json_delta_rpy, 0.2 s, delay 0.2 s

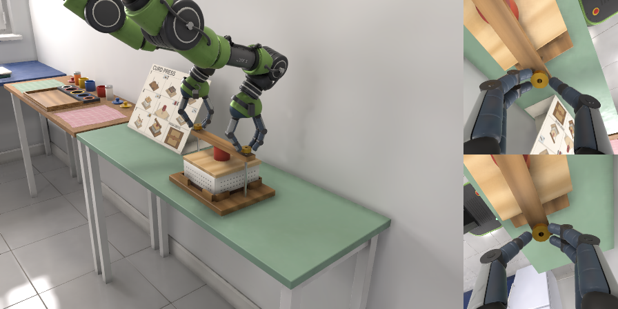R 629 -124 189, 4 -1 -100, 95 -29 4, 26, tips 0 -23 145, 12 20 147, -12 21 147. L 629 123 189, 4 -2 -100, -80 60 -4, 26, tips 0 22 146, 12 -22 147, -12 -21 146. Base. Camera -99 -971 631, 57 72 -39, 79 -62 1

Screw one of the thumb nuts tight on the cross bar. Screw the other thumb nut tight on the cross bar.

{"right": {"position": {"x": 1.0, "y": -0.4, "z": 0.3}, "rotation": {"roll": -0.5, "pitch": 0.3, "yaw": 24.2}, "grip": 0.31, "thumb": {"thumb_x": 0.0, "thumb_y": 1.0, "thumb_z": 0.0}}, "left": {"position": {"x": 0.3, "y": -0.5, "z": -0.6}, "rotation": {"roll": -0.2, "pitch": 0.3, "yaw": 24.3}, "grip": 0.30}}
